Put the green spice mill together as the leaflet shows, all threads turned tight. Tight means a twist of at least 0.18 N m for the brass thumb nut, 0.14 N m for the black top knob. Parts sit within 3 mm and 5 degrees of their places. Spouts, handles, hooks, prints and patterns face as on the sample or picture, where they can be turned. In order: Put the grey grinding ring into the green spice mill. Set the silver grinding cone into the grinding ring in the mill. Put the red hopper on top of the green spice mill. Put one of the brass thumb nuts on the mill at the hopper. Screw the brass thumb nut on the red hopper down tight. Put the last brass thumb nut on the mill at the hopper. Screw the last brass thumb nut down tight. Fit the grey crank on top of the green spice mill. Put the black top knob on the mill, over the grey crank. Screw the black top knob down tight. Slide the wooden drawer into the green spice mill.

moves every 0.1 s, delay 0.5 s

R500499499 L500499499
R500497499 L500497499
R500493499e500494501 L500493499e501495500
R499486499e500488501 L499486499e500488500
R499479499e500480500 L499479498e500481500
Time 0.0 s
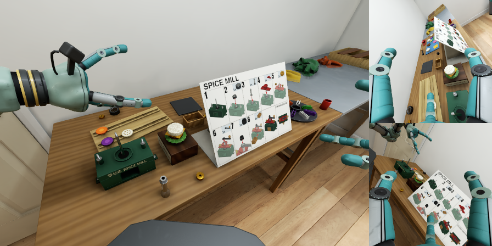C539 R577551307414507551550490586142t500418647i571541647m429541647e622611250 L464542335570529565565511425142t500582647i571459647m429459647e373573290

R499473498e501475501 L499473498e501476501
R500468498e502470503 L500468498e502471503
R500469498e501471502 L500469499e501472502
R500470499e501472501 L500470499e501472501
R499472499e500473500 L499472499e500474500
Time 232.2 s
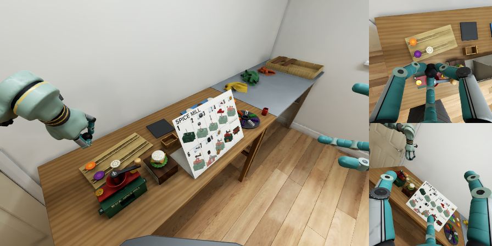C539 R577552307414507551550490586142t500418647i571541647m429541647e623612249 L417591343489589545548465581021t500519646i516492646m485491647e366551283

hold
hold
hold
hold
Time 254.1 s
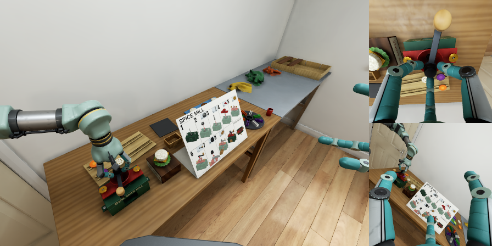C539 R577552306414507551550490586142t500418647i571541647m429541647e622612249 L436624333500600500461500408034t500525646i522488646m479487646e378548298

L499499499500442500500
L499499499501436500500
L499499499501435500500
L500499499501435500500
L500499499500435500500
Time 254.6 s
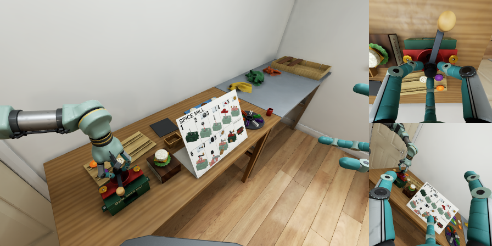C539 R577552306414507551550490586142t500418647i571541647m429541647e622612249 L436624333500600500481499402034t500525646i522488646m478487646e378549298

L500499499500435500500
L499499499500435500500
L499499498500435500500
L499498498500435500500
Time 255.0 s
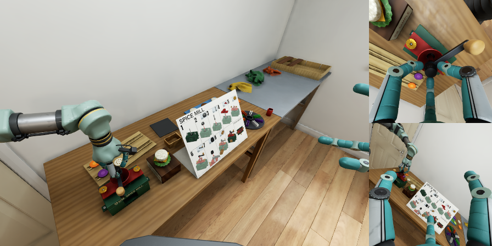C539 R577552306414507551550490586142t500418647i571541647m429541647e622612249 L436624333500600500554500416034t500525646i522488646m478487646e377553297

L500499499500435500500
L500499499500435500500
L500499499501435500500
L500499499500435500500
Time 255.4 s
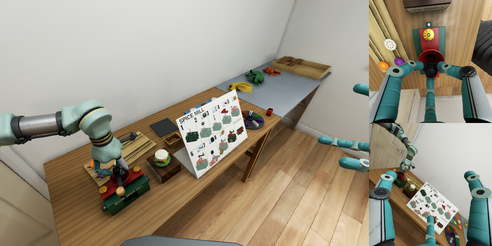C539 R577552306414507551550490586142t500418647i571541647m429541647e622612249 L436624333500600500598500478034t500525646i522488646m478487646e376557297

L499499498500435500500
L499499499500435500500
L499499499500439501500
L500499499500457501500
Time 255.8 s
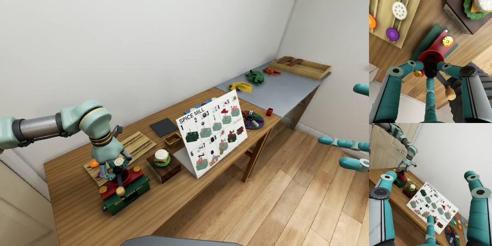C539 R577552306414507551550490586142t500418647i571541647m429541647e622612249 L436624334500600500585500553034t500525646i522488646m478487646e376561296

L500499499500477500500
hold
hold
hold
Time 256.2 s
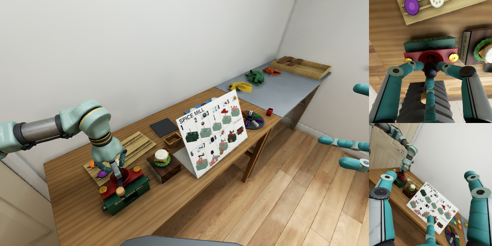C539 R577552306414507551550490586142t500418647i571541647m429541647e622612249 L436624333500600500525500597034t500525646i522488646m478487646e376565296

L500499499500501500500t500497500i497502500m502502500
L500499499500502500500t500496500i496502500
L500499499500503500500i496502500m503502500
L500499499500503500500t500496500i496502500m503502500
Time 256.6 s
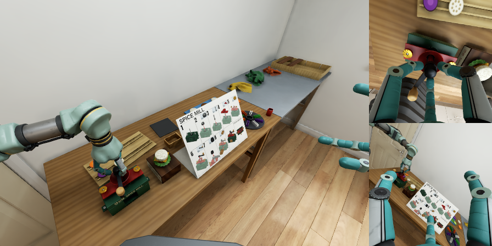C539 R577552306414507551550490586142t500418647i571541647m429541647e622612249 L436624333500600500504500600034t500525646i522488646m478487646e376566296

L499499499500503500500t500496500i496502500
L499499499500505500500i498501500m503502501
L499499499500517500500i501500500m503502501
L500499498500531500500t500490495i486509492m513507493
L500499499500542500500t500481490i475515483m524513484
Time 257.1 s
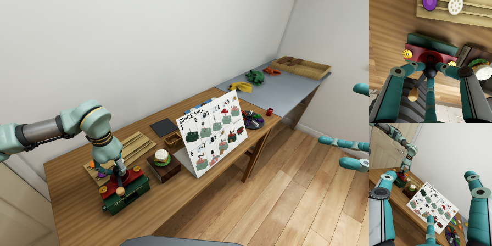C539 R577552306414507551550490586142t500418647i571541647m429541647e622612249 L436624333500600500507500600026t500521646i518490647m481489646e377566296

L500498498500546500500i477513485
L500498498500547500500t500480489i475514483m526513482
L500497498500548500500i475513484
L500497498500548500500t500479488i474514482m527514481
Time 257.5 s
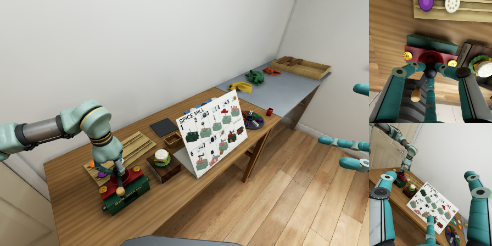C539 R577552306414507551550490586142t500418647i571541647m429541647e622612249 L436624334500600500524501597022t500518646i516491646m482491647e377565296

L499497498500547499500t500476486i471516479m530516477
L499497498500547499500t500474483i468517475m533518473
L499497498500547500500t500473482i467518473m535519471
L499497498500547500500i467517474m535518472
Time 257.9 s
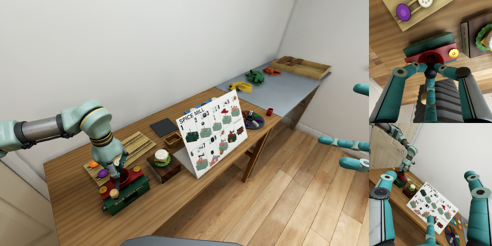C539 R577552306414507551550490586142t500418647i571541647m429541647e622612249 L436624333499600500572501570019t500517645i515492645m483491646e377562296

L499497498500547500500
L498497498500547500500
L498497498500547500500
L498497498500547500500
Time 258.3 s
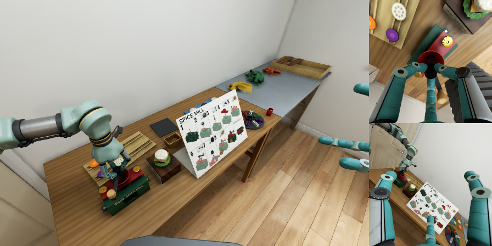C539 R577552306414507551550490586142t500418647i571541647m429541647e622612248 L436624333500600500598500520018t500517645i514493645m483492646e376559296

L498497498500547500500
L498497498500547500500
L497497499500547500500
L497497499500547500500
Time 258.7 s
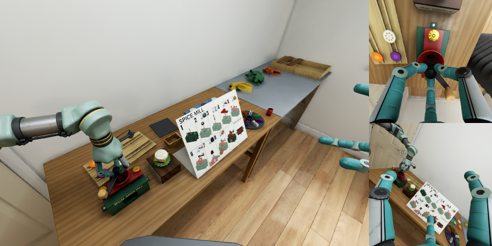C539 R577552306414507551550490586142t500418647i571541647m429541647e621612249 L436624333500600500594500465018t500516645i514492645m483491646e376556297

L497497499500547500500
L497497499500547500500
L497497500500547500500t500473483m534520471
L497497500500547500500
